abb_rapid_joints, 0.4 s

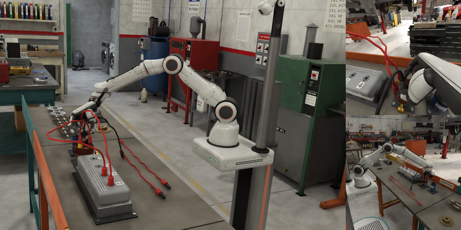R joints 35 47 73 -101 -69 146, 739 -214 1028, 2 61 -79, 100 -3 0, 2, tips 24 49 155, 26 81 157, 10 65 88, -14 61 79, -31 60 72. Torso joints 595. Base. Camera 1099 1468 1622, -43 -86 -26, -90 43 6
MoveAbsJ [35.4,47.5,72.6,-101.2,-69.4,146.0], vmax, fine, tool0;
g_MoveTo 2.2;
Set_thumb [24.2,49.1,154.8];
Set_index [25.6,80.8,157.0];
Set_middle [9.5,64.6,88.2];
Set_ring [-14.0,61.2,79.3];
Set_little [-31.0,59.8,71.6];
Set_torso [595.0];
Set_base [0.0,0.0,0.0];

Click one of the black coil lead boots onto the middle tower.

MoveAbsJ [35.4,48.0,72.7,-101.1,-69.1,145.3], vmax, fine, tool0;
g_MoveTo 0.0;
Set_thumb [26.0,56.4,151.6];
Set_index [26.7,73.8,153.8];
Set_middle [9.5,64.5,88.8];
Set_ring [-14.3,61.6,79.0];
Set_little [-30.4,59.8,71.6];
